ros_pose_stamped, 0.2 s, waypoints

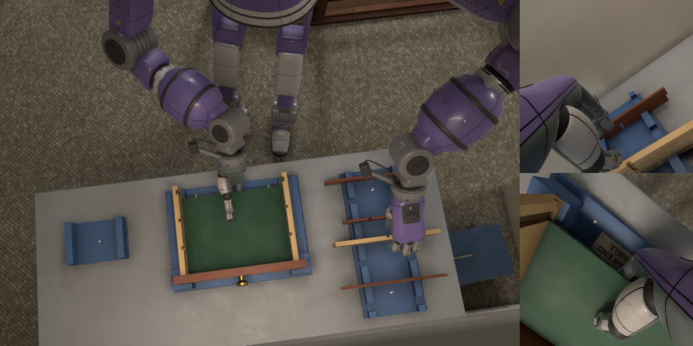R 478 14 51, 94 27 -20, -17 -15 -97, 3, tips 17 38 124, 25 56 126, 5 55 124, -12 56 120. L 471 372 129, 10 4 -99, -95 -29 -11, 27, tips 15 -26 124, 21 -68 125, 4 -68 125, -12 -68 121. Base. Camera 622 112 1193, -22 -4 -98, -16 99 0
right_pose: {position: {x: 0.4782, y: 0.0139, z: 0.0510}, orientation: {x: -0.640, y: 0.438, z: -0.405, w: 0.484}}
right_gripper: {position: 0.0029}
right_thumb: {thumb_x: 0.0169, thumb_y: 0.0379, thumb_z: 0.1237}
right_index: {index_x: 0.0247, index_y: 0.0563, index_z: 0.1258}
right_middle: {middle_x: 0.0047, middle_y: 0.0555, middle_z: 0.1244}
right_ring: {ring_x: -0.0121, ring_y: 0.0556, ring_z: 0.1203}
left_pose: {position: {x: 0.4706, y: 0.3724, z: 0.1293}, orientation: {x: -0.802, y: 0.595, z: -0.028, w: 0.048}}
left_gripper: {position: 0.0268}
left_thumb: {thumb_x: 0.0150, thumb_y: -0.0259, thumb_z: 0.1244}
left_index: {index_x: 0.0206, index_y: -0.0677, index_z: 0.1254}
left_middle: {middle_x: 0.0041, middle_y: -0.0677, middle_z: 0.1255}
left_ring: {ring_x: -0.0125, ring_y: -0.0678, ring_z: 0.1213}
base: {forward: 0.0000, left: 0.0000, turn_left: 0.000}

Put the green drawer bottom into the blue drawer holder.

right_pose: {position: {x: 0.4782, y: 0.0142, z: 0.0507}, orientation: {x: -0.640, y: 0.438, z: -0.404, w: 0.484}}
right_gripper: {position: 0.0133}
right_thumb: {thumb_x: 0.0159, thumb_y: 0.0309, thumb_z: 0.1237}
right_index: {index_x: 0.0237, index_y: 0.0633, index_z: 0.1248}
right_middle: {middle_x: 0.0047, middle_y: 0.0615, middle_z: 0.1244}
right_ring: {ring_x: -0.0121, ring_y: 0.0616, ring_z: 0.1213}
left_pose: {position: {x: 0.4729, y: 0.3745, z: 0.1032}, orientation: {x: -0.803, y: 0.596, z: -0.004, w: 0.011}}
left_gripper: {position: 0.0271}
left_thumb: {thumb_x: 0.0153, thumb_y: -0.0258, thumb_z: 0.1244}
left_ring: {ring_x: -0.0125, ring_y: -0.0673, ring_z: 0.1213}
base: {forward: 0.0000, left: -0.0002, turn_left: 0.000}
